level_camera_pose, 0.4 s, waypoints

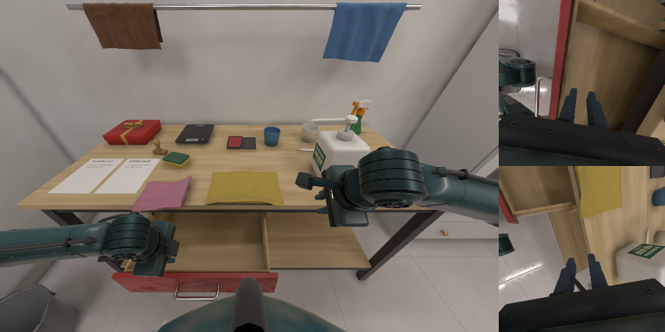R 177 324 263, -1 87 50, 0 -50 87, 23. L -217 481 214, -1 96 28, 2 -28 96, 19. Base. Head 0 38. Camera 1187, 0 62 79, 100 0 0
R544581316499587550500450587023 L446620304499596528502472596019 B500500500 E500500

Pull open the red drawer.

L440617310499592539502461592019
